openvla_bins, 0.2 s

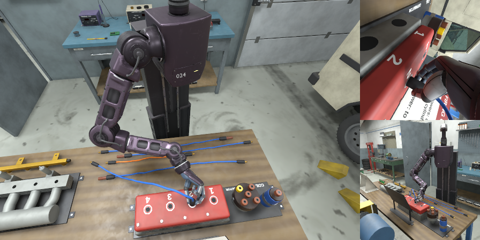R 50 306 611, -11 97 -23, 99 11 0, 15, tips 10 23 104, 18 51 105, 3 50 103, -9 36 47, -18 35 43. Base. Camera 803, -1 -64 -77

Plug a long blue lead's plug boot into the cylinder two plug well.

130 124 124 128 128 128 0 128 128 128 128 128 128 128 128 128 128 128 128 128 128 128 128 128 128
